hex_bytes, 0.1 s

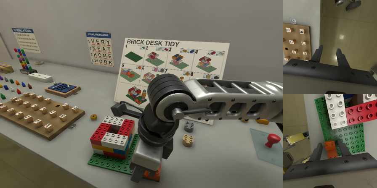R -5 309 187, -24 97 6, 23 0 97, 50. L -379 214 210, 0 100 0, -50 0 -87, 44. Base. Head 0 30. Camera 336, 0 50 87, 100 0 0

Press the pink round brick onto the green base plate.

80A7FB7B97FD7F28008B4800800800800800800992800800800800800
